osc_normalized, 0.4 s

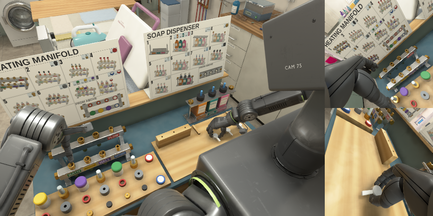R 414 -231 31, 0 0 -100, 65 76 -1, 22, tips 13 21 105, 18 55 106, 4 56 105, -10 54 102, -23 61 92. L 401 347 332, 0 0 -100, -100 0 0, 81, tips 13 10 103, 18 -89 104, 3 -90 105, -11 -90 102, -24 -88 86. Base. Camera -13 275 794, 64 -33 -69, -46 -89 1

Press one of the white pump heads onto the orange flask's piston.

[0.022, -0.004, 0.120, 0.000, 0.000, 0.000, 0.87, 0.009, 0.076, -0.026, 0.001, -0.038, -0.013, -0.001, -0.008, -0.004, 0.000, -0.020, 0.000, -0.001, -0.059, 0.000, 0.000, 0.000, 0.000, 0.000, 0.000, 0.000, -1.00, 0.000, 0.000, 0.000, 0.000, 0.000, 0.000, 0.000, 0.000, 0.000, 0.000, 0.000, 0.000, 0.000, 0.000, 0.000, 0.000, 0.000, 0.000]
